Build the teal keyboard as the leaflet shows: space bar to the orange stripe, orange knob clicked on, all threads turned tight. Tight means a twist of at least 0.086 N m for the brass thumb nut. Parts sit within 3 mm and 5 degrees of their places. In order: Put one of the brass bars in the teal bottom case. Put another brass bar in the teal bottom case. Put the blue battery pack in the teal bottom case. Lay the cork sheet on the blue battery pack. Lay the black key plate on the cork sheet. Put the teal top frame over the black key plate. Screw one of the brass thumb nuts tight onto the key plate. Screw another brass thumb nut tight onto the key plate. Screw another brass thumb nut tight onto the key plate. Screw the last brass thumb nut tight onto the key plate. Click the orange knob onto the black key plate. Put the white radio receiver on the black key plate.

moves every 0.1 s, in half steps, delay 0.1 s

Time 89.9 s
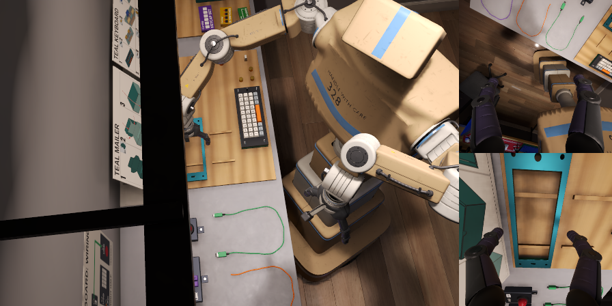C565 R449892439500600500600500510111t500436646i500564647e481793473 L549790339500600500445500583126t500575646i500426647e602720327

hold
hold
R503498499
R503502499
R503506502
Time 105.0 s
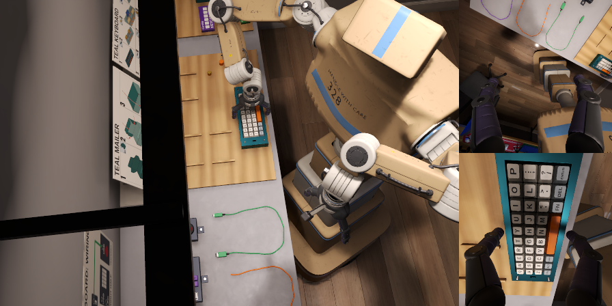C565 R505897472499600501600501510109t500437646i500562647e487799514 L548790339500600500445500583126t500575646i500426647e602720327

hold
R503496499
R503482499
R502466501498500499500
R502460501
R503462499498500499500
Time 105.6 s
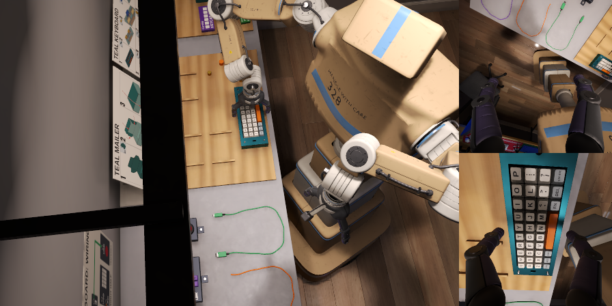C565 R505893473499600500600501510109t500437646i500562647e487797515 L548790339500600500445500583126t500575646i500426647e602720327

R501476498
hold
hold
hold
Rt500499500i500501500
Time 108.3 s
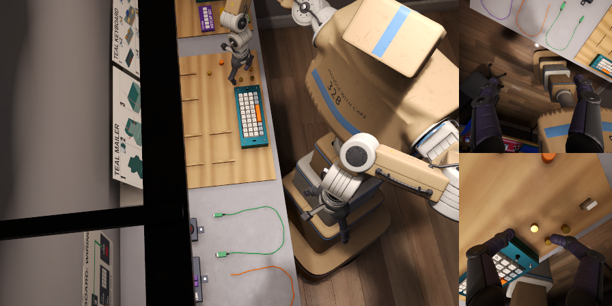C565 R497896516500600499563500577055t500458643i500529631e507779545 L548790339500600500445500583126t500575646i500426647e602720327

R503496499502500501500t500511490i500495500
Rt500509494i500497500
Rt500506498
Rt500505500
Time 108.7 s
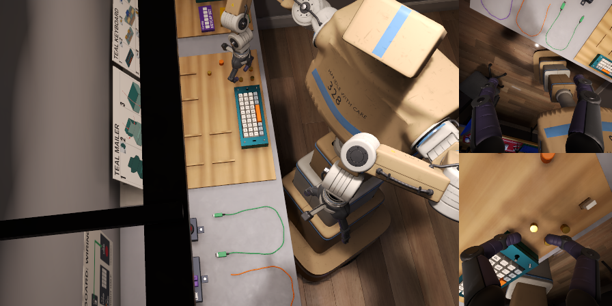C565 R497896516500600500563500577035t500471631i500523631e507779545 L549790339500600500445500583126t500575646i500426647e602720327

Rt500505500
Rt500505499i500498499
Rt500506498i500494498
Rt500500499i500498499
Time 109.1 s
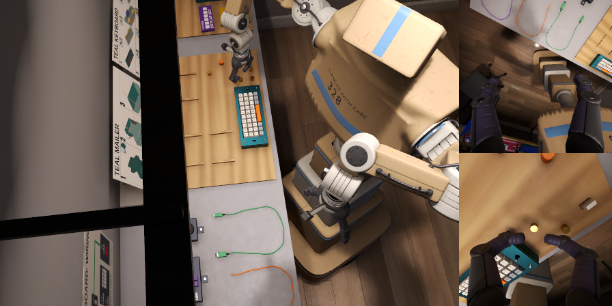C565 R497896516500600500563500577028t500477630i500521631e507779545 L548790339500600500445500583126t500575646i500426647e602720327

R503498499t500501499i500496498
Rt500499501i500503501
hold
R503498499
R501502498
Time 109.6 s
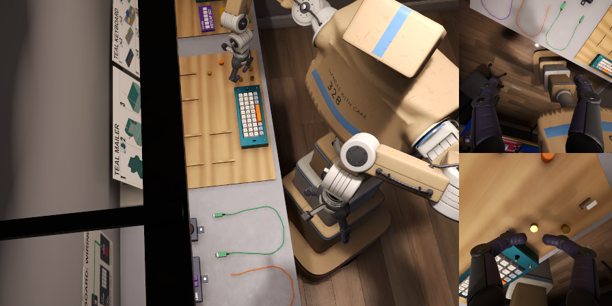C565 R497896516500600500563500577024t500479630i500519630e507779545 L548790339500600500445500583126t500575646i500426647e602720327

R501506498
R501508498
R500508500
R502508501
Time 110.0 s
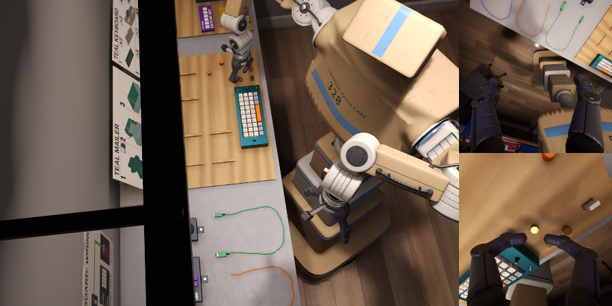C565 R497898515500600500563500577025t500478630i500521630e506781544 L548790339500600500445500583126t500575646i500426647e602720327

R503508499
R503506499
R503506499
R503508499
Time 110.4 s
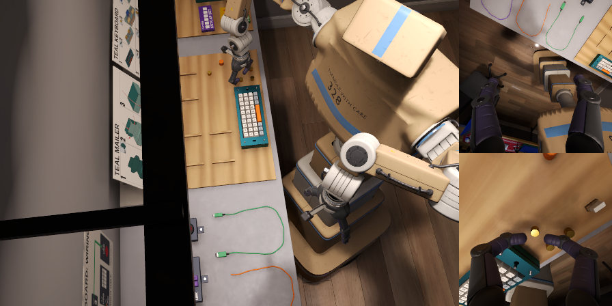C565 R497900516500600500563500577026t500478630i500521630e505782543 L548790339500600500445500583126t500575646i500426647e602720327

R503508499
R503508499
R503506499
R502506501
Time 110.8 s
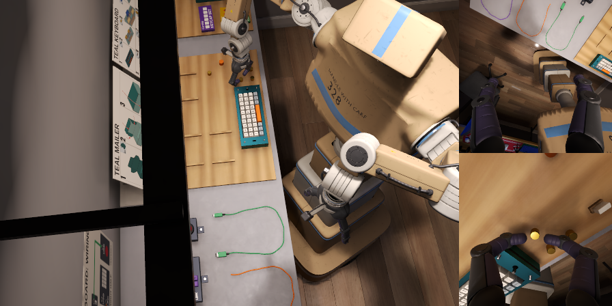C565 R497903515500600500564500577026t500478630i500521630e504784542 L548790339500600500445500583126t500575646i500426647e602720327

R502506501
hold
hold
hold
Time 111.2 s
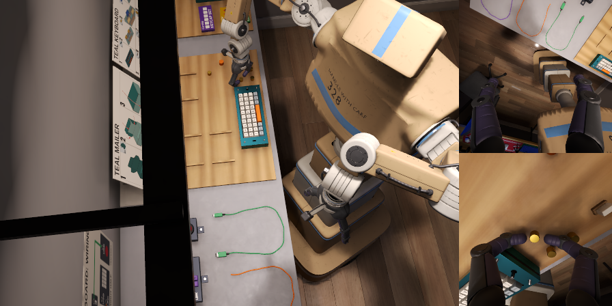C565 R496904516500600500564500577026t500478630i500521630e503785542 L548790339500600500445500583126t500575646i500426647e602720327

Rt500506500i500495500
hold
hold
Rt500503500i500495500
Rt500502500i500495500
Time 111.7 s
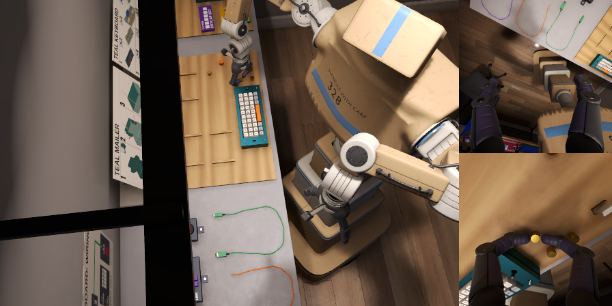C565 R496904516500600500564500577015t500484630i500516630e503785542 L548790339500600500445500583126t500575646i500426647e602720327

Rt500502500i500495500
Rt500499499i500498499
Rt500503497i500493496
Rt500506495i500489492
Rt500508495i500488492
Rt500509496i500488494
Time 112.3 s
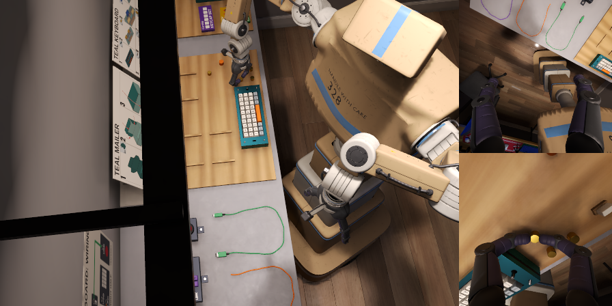C565 R496904516500600500564500577011t500485629i500512630e503785542 L548790339500600500445500583126t500575646i500426647e602720327

hold
hold
Ri500487493
hold
R503490499
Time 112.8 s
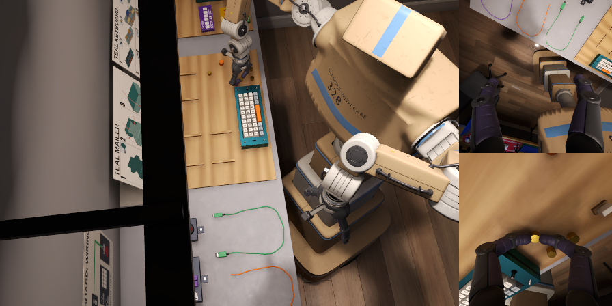C565 R496904516500600500564500577010t500486629i500513630e503785542 L548790339500600500445500583126t500575646i500426647e602720327

R503478499
R503460499
R503440499
R502432494500486500500
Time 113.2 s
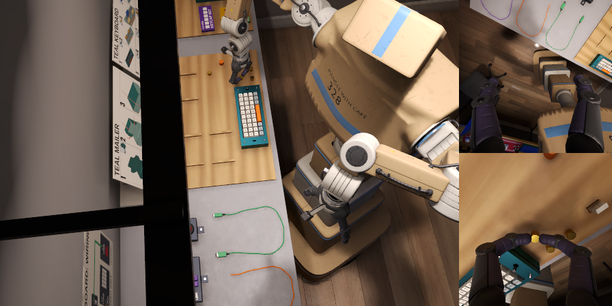C565 R496900516499600500563500577010t500486629i500513630e505782544 L548790339500600500445500583126t500575646i500426647e602720327

R501440484500458500500
R499458473499432497500
R497480469499416497500
R497492466500410500500
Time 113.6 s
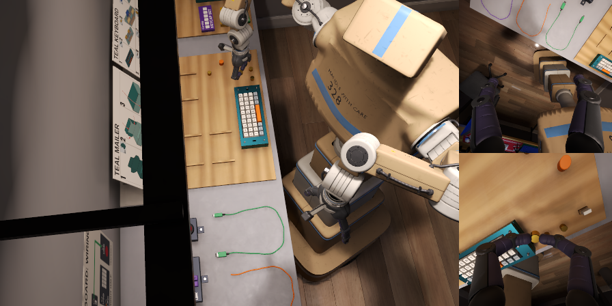C565 R496888512499600500539500592010t500486629i500513630e509776547 L549790339500600500445500583126t500575646i500426647e602720327

R498496464500408500500
R499498466500408500500
R498498467500410500500
R498502472500424500500
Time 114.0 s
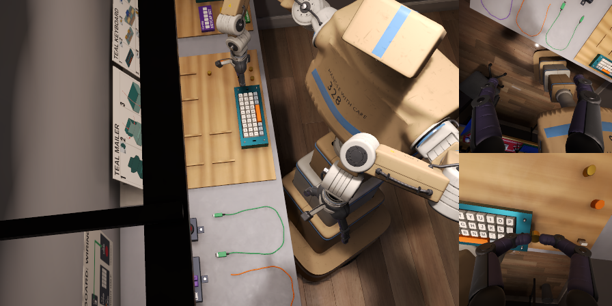C565 R495888505500600500471500596010t500486629i500513630e505779544 L548790339500600500445500583126t500575646i500426647e602720327

R499514480500448500500
R501516488500468500500
R503508495
Re493498495
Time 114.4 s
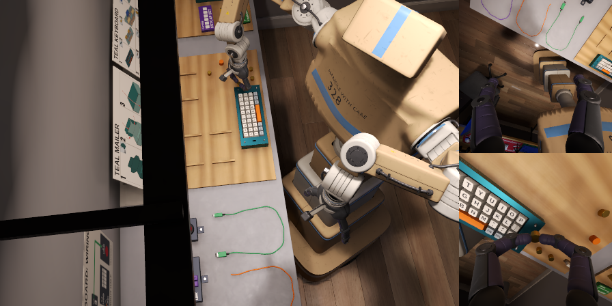C565 R494890501500600500434500575010t500486629i500513630e502783541 L548790339500600500445500583126t500575646i500426647e602720327

hold
hold
hold
hold
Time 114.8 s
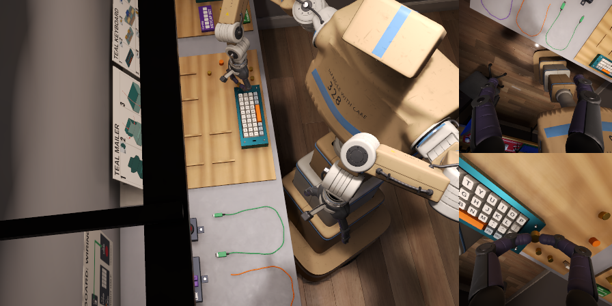C565 R494891500500600500433500575010t500486629i500513630e501782540 L549790339500600500445500583126t500575646i500426647e602720327

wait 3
R501500498
R499504497
R498506499
R498506499
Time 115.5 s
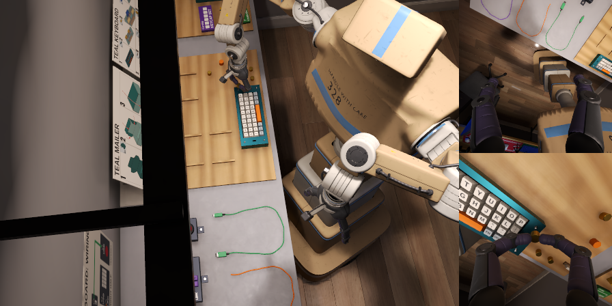C565 R494892500500600500433500575010t500486629i500513630e501783540 L548790339500600500445500583126t500575646i500426647e602720327

R499506497
R501508498
R501508498
R501506498
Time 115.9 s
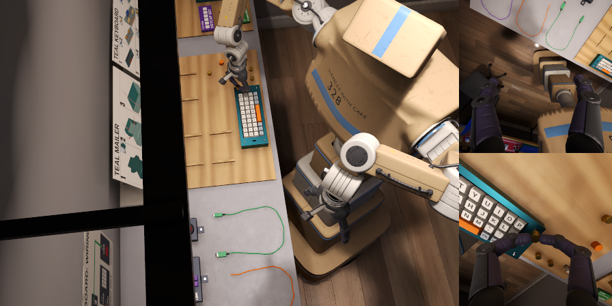C565 R493894500500600500433500575010t500486629i500513630e500784539 L548790339500600500445500583126t500575646i500426647e602720327

R503506499
R503506499
R503504499
R503504499
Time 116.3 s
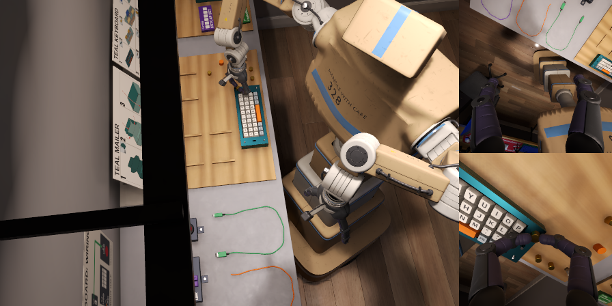C565 R493896500500600500434500575010t500486629i500513630e499785538 L548790339500600500445500583126t500575646i500426647e602720327

hold
R503496499
hold
Rt500507496i500486492
hold
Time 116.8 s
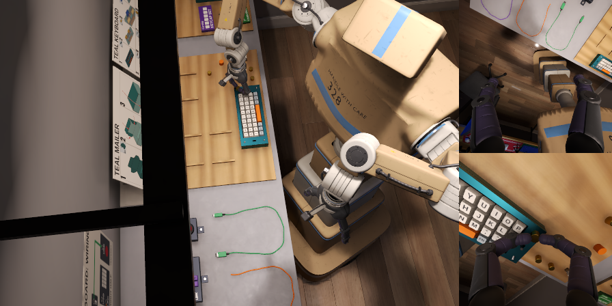C565 R493896500500600500433500575010t500486629i500513630e499786538 L548790339500600500445500583126t500575646i500426647e602720327

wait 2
R503496499500548500500t500509495i500484490
R504496501500598500500t500510495i500482489
R504498501502616501500t500511494i500481488
R504496501502618501500
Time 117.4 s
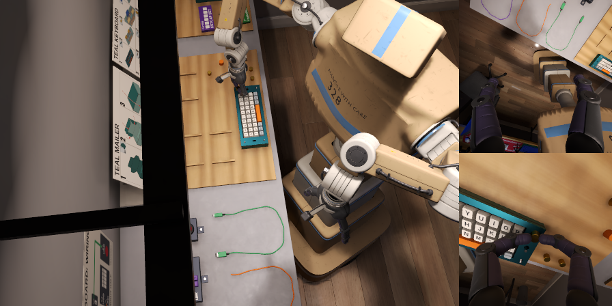C565 R493896500500600500464500593010t500486629i500513630e499786538 L548790339500600500445500583126t500575646i500426647e602720327

R503496499501618503500
R503498499499618502500
R503498499500616500500
R503496499502616501500
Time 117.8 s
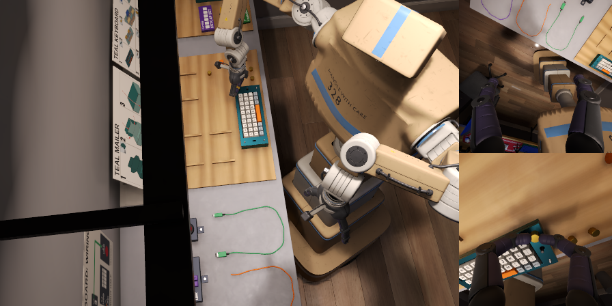C565 R493896500500600500550501587010t500486630i500512630e500786538 L548790339500600500445500583126t500575646i500426647e602720327

R503498499502616501500
R503498499500616500500
R501496498500618500500
R501496498502618501500
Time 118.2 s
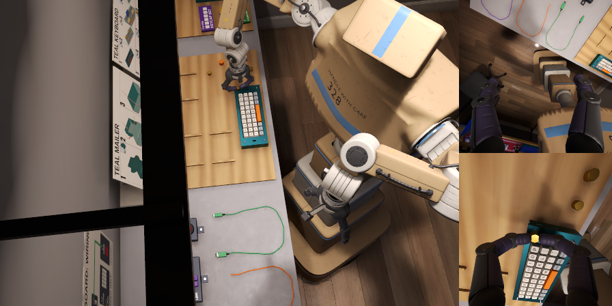C565 R494896500500600500598500517010t500486630i500512630e500786538 L548790339500600500445500583126t500575646i500426647e602720327

R501498498502616501500e493500493
R501498498502616501500
R501496498501620503500
R501496498501620503500
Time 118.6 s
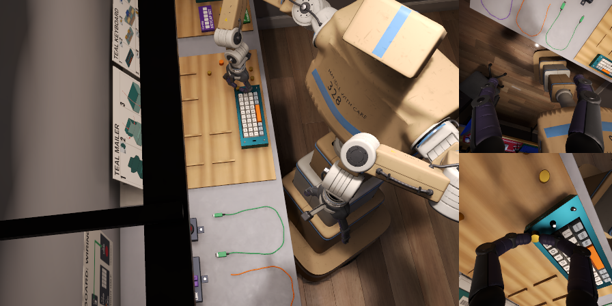C565 R494896500500600500576500436010t500486630i500513630e499786538 L549790339500600500445500583126t500575646i500426647e602720327

R500498500500616500500
R500496500500618500500
R502496501502616501500
R502496501501618503500
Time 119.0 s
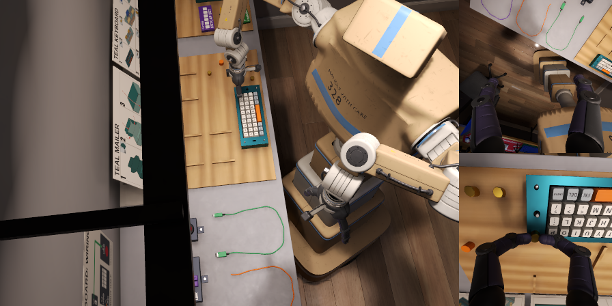C565 R493896500500600500497500400010t500486630i500512630e500787538 L549790339500600500445500583126t500575646i500426647e602720327

R502496501499618502500
R502496501500616500500
R502496501500618500500
R502496501502616501500
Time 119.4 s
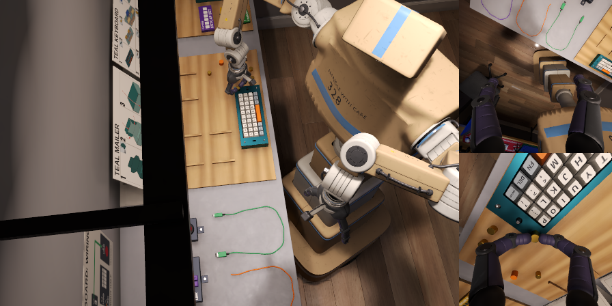C565 R493896500500600500421500439010t500486630i500512630e500787538 L548790339500600500445500583126t500575646i500426647e602720327

R502496501502618501500
R503496502501610503500e497496498
R503496502499570502500
R503496499500522500500
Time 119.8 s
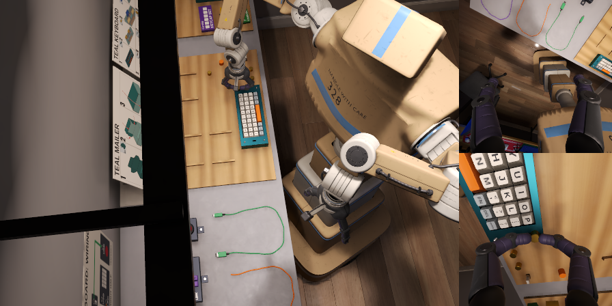C565 R493896500500600500402500521010t500486630i500512630e500787538 L548790339500600500445500583126t500575646i500426647e602720327

R503496499500504500500
hold
hold
R504496501500498500500t500509495i500485491
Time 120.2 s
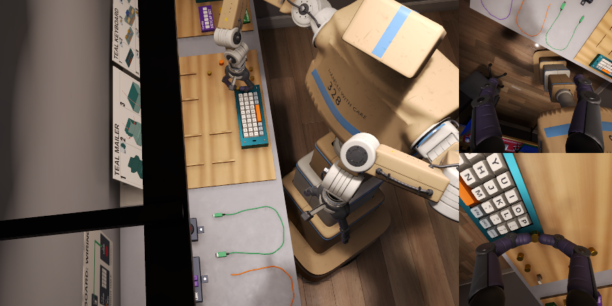C565 R493896500500600500405500531010t500486630i500512630e500787538 L548790339500600500445500583126t500575646i500426647e602720327

R503496499500496500500t500503498i500495497
R503496499500490500500t500499500i500501500
R503496499500478500500t500496500i500503500
R503498499500442500500t500496500i500504500
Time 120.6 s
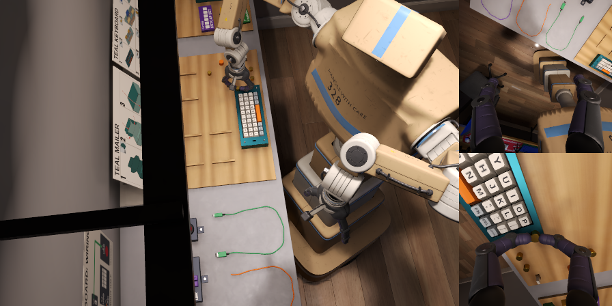C565 R493896500500600500404500528011t500485630i500513631e500787538 L548790339500600500445500583126t500575646i500426647e602720327

R503498499500404500500
R503496499500386500500
R503496499500382500500i500502500
R504498498500384500500
